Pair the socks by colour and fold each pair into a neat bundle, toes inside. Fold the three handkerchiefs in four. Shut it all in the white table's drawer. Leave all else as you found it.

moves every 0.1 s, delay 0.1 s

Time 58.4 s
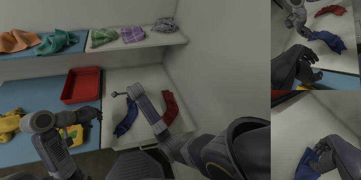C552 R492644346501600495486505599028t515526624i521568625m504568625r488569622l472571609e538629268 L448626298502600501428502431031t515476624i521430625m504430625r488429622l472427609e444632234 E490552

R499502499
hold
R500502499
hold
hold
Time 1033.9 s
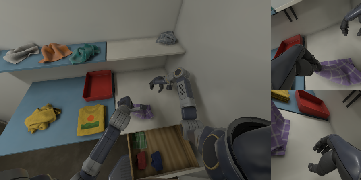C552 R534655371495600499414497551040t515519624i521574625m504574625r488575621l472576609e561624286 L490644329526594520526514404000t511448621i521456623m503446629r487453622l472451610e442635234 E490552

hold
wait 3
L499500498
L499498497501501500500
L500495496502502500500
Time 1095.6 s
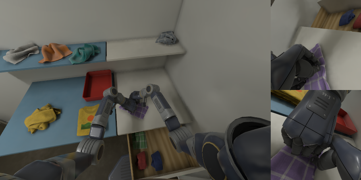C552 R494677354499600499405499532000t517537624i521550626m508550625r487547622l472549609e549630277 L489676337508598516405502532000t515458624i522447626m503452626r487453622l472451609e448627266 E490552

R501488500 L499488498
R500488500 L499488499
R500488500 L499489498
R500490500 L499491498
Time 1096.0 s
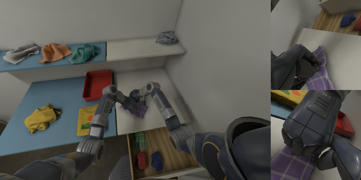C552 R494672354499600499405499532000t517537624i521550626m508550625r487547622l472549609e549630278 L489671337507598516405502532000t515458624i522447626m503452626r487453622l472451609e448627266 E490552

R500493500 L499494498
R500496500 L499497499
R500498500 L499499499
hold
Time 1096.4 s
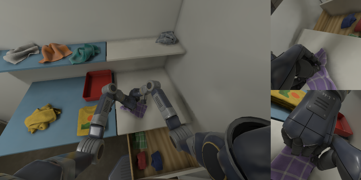C552 R494669354499600499405499532000t517537624i521550626m508550625r487547622l472549609e549630278 L489668337507598516405502532000t515458624i522447626m503452626r487453622l472451609e448627267 E490552

R500499500
L500499498
R500496499501499500500 L500496498
R501492499501498500500 L500493497500499500500
R501488499501497499500 L501490497501498500500
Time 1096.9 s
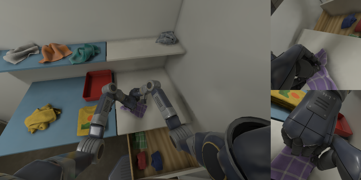C552 R494668354499600500405499532000t517537624i521550626m508550625r487547622l472549609e549630278 L489667337507598516405502532000t515458624i522447626m503452626r487453622l472451609e448627267 E490552

R501486499501497499500 L502487497501498500500
R501484498501497499500 L502485496500498500500
R502483498501496499500 L503484496500497500500
R503483498501496500500 L504484496500497501500
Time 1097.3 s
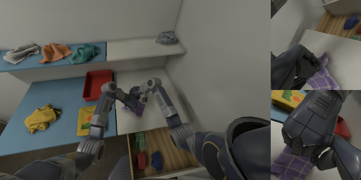C552 R495663354500600501404499528000t517537624i521550626m508550625r487547622l472549609e549629280 L490662337507598517404502529000t515458624i522447626m503452626r487453622l472451609e448627266 E490552

R503484497501496500500 L504484495501497501500
R503485497501496499500 L504485495501497500500
R503485497501496499500 L505486495500497500500
R503486497501495500500 L505487495500497500500
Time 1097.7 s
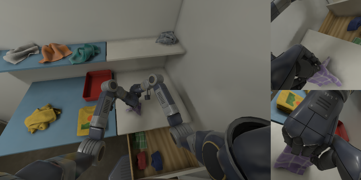C552 R496655353500600502402500522000t517537624i521550626m508550625r487547622l472549609e550628282 L492654336505598518403501524000t515458624i522447626m503452626r487453622l472451609e449627265 E490552

R504487496501495500500 L506488494501496501500
R504487495501494500500 L507488494501496501500
R504487495501493500500 L508488493501496501500
R505488495501493500500 L508489493501495502500
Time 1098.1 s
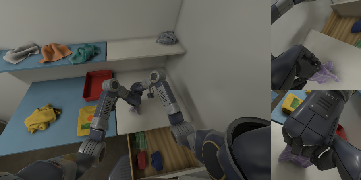C552 R498650352500600504401500516000t517537624i521550626m508550625r487547622l472549609e551627283 L495650334504598519402500520000t515458624i522447626m503452626r487453622l472451609e450627265 E490552

R506488494502494501500 L508489492500495502500
R507488493502493501500 L510489492500495502500
R507489493501493500500 L511489491501495502500
R507489493501493500500 L511490491501496501500
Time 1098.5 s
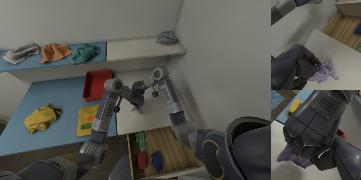C552 R500645349498600506400498504000t517537624i521550626m508550625r487547622l472549609e552627284 L499644332499598520401496512000t515458624i522447626m503452626r487453622l472451609e451628264 E490552

R507490492501493500500 L511491490501496501500
R508490491501493501500t504540478 L512491490501495502500
R508491491501493501500 L513491490501495502500
R508492491501494500500 L513492490501496502500
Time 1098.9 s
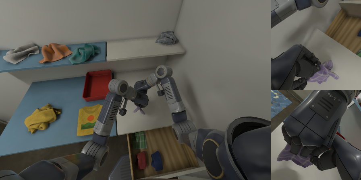C552 R504640346497600507400497493000t517537624i521550626m508550625r487547622l472549609e553626285 L504640328495598522400494505000t515458624i522447626m503452626r487453622l472451609e453628263 E490552

R508493492501495500500 L512494490501496501500
R506494493501495500500 L510495491501497501500
R504496494501496500500 L507496493500498501500
hold
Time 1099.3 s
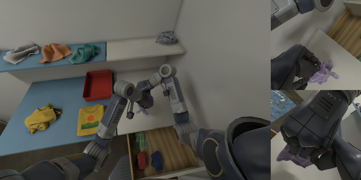C552 R507637343496600508401497486000t517537624i521550626m508550625r487547622l472549609e554626284 L509637325492597523400492499000t515458624i522446626m503452626r487453622l472451609e455628262 E490552

hold
hold
hold
hold
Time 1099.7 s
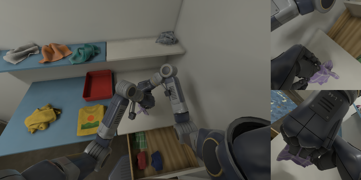C552 R508637342496600508401497484000t517537624i521550626m508550625r487547622l472549609e554626284 L510636324491597522400491498000t515458624i522446626m503452626r487453622l472451609e455628263 E490552

hold
hold
hold
hold
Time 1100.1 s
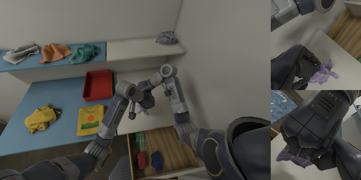C552 R508637342496600508401497484000t517537624i521550626m508550625r487547622l472549609e554626284 L510636324491597522400491498000t515458624i522446626m503452626r487453622l472451609e455628263 E490552

hold
hold
hold
hold
B499500500
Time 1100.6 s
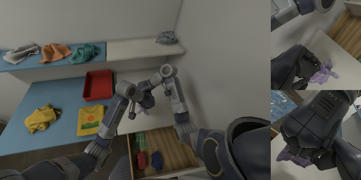C552 R508637342496600508401497484000t517537624i521550626m508550625r487547622l472549609e554626284 L510636324491597522400491498000t515458624i522446626m503452626r487453622l472451609e455628263 E490552

B492498500
B479496499
L501499495 B465493499
B454491499
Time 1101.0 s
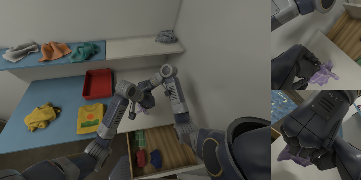C553 R507636335496600508401497483000t517537624i521550626m508550625r487547622l472549609e555625276 L510636318491597522400491498000t515458624i522446626m503452626r487453622l472451609e456626255 E490552

B446489499
B443488499
B443488499
B448490498
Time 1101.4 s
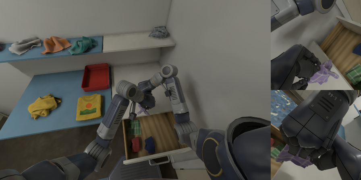C552 R513638341495600509402497483000t517537624i521550626m508550625r487547622l472549609e559628287 L517637324491597523400491497000t515458624i522446626m503452626r487453622l472451609e460629265 E490552

B455491498
B464493500
B477496500
hold
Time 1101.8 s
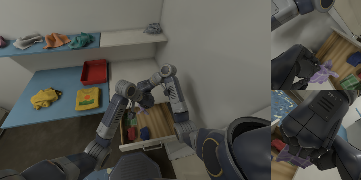C552 R510636341495599509402497483000t517537624i521550626m508550625r487547622l472549609e555626287 L513636323490597523400491497000t515458624i522446626m503452626r487453622l472451609e456627264 E490552

hold
hold
hold
hold
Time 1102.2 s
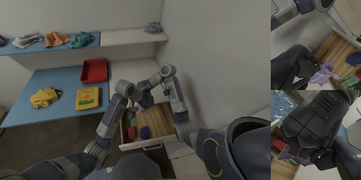C552 R511637341496600508401497483000t517537624i521550626m508550625r487547622l472549609e558626284 L514636324491597522400491498000t515458624i522446626m503452626r487453622l472451609e459627261 E490552

hold
hold
hold
R499500499
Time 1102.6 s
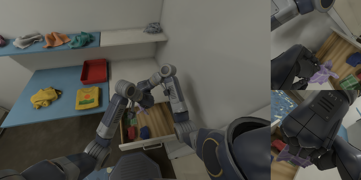C552 R509636342495600508402497483000t517537624i521550626m508550625r487547622l472549609e556626285 L512636324491597522400491497000t515458624i522446626m503452626r487453622l472451609e457627263 E490552

hold
hold
R499501500
R499506500e502505500 L499505499e502504502
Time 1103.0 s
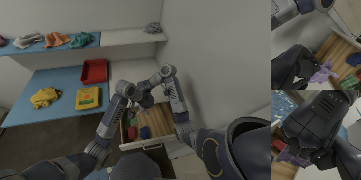C552 R510636342495600508402497483000t517537624i521550626m508550625r487547622l472549609e556626285 L513636324491597522400491497000t515458624i522446626m503452626r487453622l472451609e457627262 E490552

R499513500e502513500 L499513499e502512502
R499520499e501519499 L499521499e502518501
R499525499e501521497 L499526499e501520500
R499524499e501521498 L499524498e501520500
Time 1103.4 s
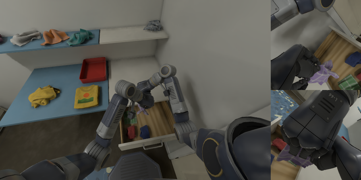C552 R510640344495600508402497482000t517537624i521550626m508550625r487547622l472549609e557628288 L513640327491597522400491497000t515458624i522446626m503452626r487453622l472451609e458629265 E490552

R499522499e501521499 L499521498e502519501
R499520499e501520500 L499520499e502519502
R499520500e502520500 L499520499e502519502
R499516500e502519502 L499516499e503518504
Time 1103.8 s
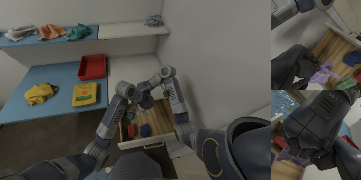C553 R512634339496600508401497483000t517537624i521550626m508550625r487547622l472549609e559622281 L515634321491597522400491498000t515458624i522446626m503452626r487453622l472451609e459624259 E490552

R500508499e502513503 L500508498e504512505
hold
L499500498t506460477
Lt506462478i497524488m502512493
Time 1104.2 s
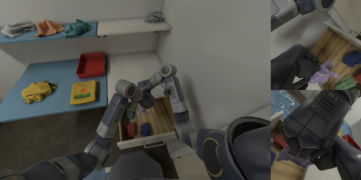C552 R510634342495600508402497482000t517537624i521550626m508550625r487547622l472549609e557624286 L513634325491597522400491497000t515458624i522446626m503452626r487453622l472451609e458625263 E490552

Lt506460476i497525487m502513492
hold
Li497526487
hold
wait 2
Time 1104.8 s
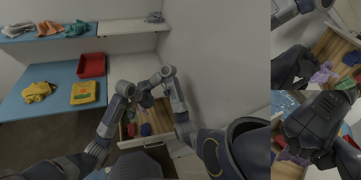C552 R510635342495600508402497482000t517537624i521550626m508550625r487547622l472549609e557624286 L513634325491597522400491497000t515458624i522446626m504451626r487453622l472451609e458625263 E490552

R501504500 L501504498
R503509500 L503509498500500499500
R505513500500500499500 L506513498
R507515500500500498500 L508515499500499499500
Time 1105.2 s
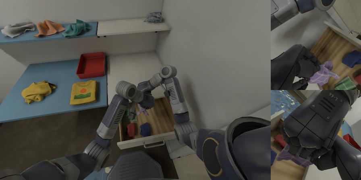C552 R511637342496600508402497482000t517537624i521550626m508550625r487547622l472549609e557625285 L514637325491597522400492497000t515458624i522446626m504451626r487453622l472451609e458626262 E490552

R509516500 L510517499500499498500
R511518500501500499500 L511518498
R512518500501500498500 L511518498501500498500
R511517500500499498500 L512518499
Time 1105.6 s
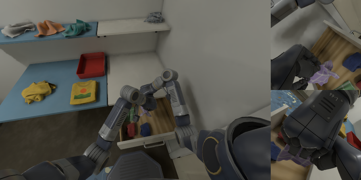C552 R515643343497600509402499482000t517537624i521550626m508550625r487547622l472549609e558626281 L518643325493597522400494496000t515458624i522446626m504451626r487453622l472451609e458627260 E490552

R512516501500499498500 L513517499500500498500
R513516501501500498500 L513516499500499498500
R513515501501500497500 L513515499500500496500
R513514501501500495500 L514515499500500494500
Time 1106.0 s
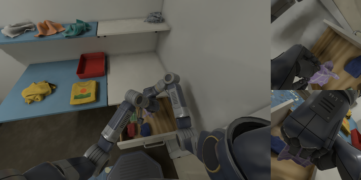C552 R521651343500600509402502482000t517537624i521550626m508550625r487547622l472549609e559627279 L524650326495597522400496495000t515458624i522446626m504451626r487453622l472451609e458627258 E490552

R514514501501500494500 L515515500501500494500
R515514502501500493500 L515514500501500494500
R516513502501500494500 L516513500500500494500
R516512502502500494500 L516513500500500494500
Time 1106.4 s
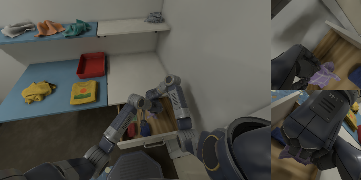C552 R528658344509599510402511482000t517537624i521550626m508550625r487547622l472549609e559628277 L532657327504597523400506495000t515458624i522446626m504451626r487453622l472451609e458628257 E490552

R516512502502500494500 L516512500501500494500
R516512502501500494500 L516512501501500493500
R516512502501499493500 L516513501500500493500
R516512502502499492500 L516513501500500493500
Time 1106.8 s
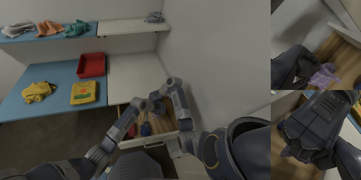C552 R536663345518598512404520482000t517537624i521550626m508550625r487547622l472549609e560628276 L539662328513596523401515495000t515458624i522446626m504452626r487453622l472451609e459627257 E490552

R516512503502500492500 L517513501501500491500
R515512503502500491500 L516512501501500490500
R513511502502500491500 L514511501500500491500
R512510502502500492500 L512511501500500492500
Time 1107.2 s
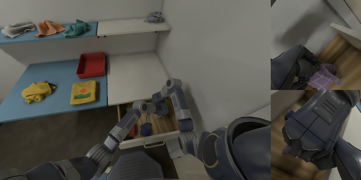C552 R544668347530594514407532482000t517537624i521550626m508550625r487547622l472549609e561628275 L547667329525594524404527495000t515458624i522446626m504452626r487453622l472451609e460627258 E490552

R510508501501500493500 L510509500501500493500
R508506501501500495500 L508507499500500495500
L504504499500500497500
hold
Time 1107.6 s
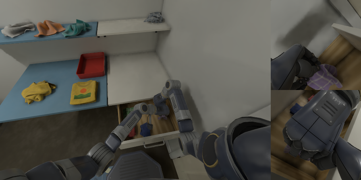C552 R548671348538591516410540483000t517537624i521550626m508550625r487547622l472549609e561628275 L552671330533591524407535495000t515458624i522446626m504452626r487453622l472451609e462626259 E490552

hold
hold
L500500498
hold
